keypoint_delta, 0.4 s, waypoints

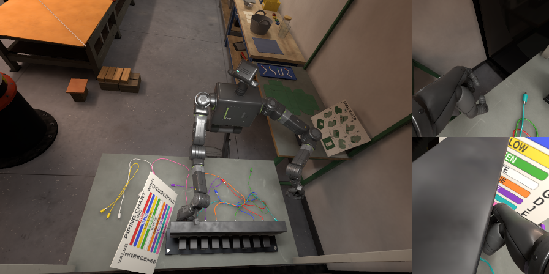R 64 1162 200, 22 91 -34, -97 24 3, 1, tips 18 34 106, 18 56 108, 7 45 62, -10 43 56, -22 42 51. L 706 1093 353, -18 94 -30, -97 -12 21, 14, tips 17 -27 106, 17 -68 108, 6 -43 74, -10 -40 66, -22 -39 60. Base. Camera 2057, 12 81 57, 99 -15 0

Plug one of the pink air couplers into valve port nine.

R499500516495502501503499500t503515492i504485489m500500500r500499500l501500500 L500500500t500500500i500500500m500500500r500500500l500500500 B500500500
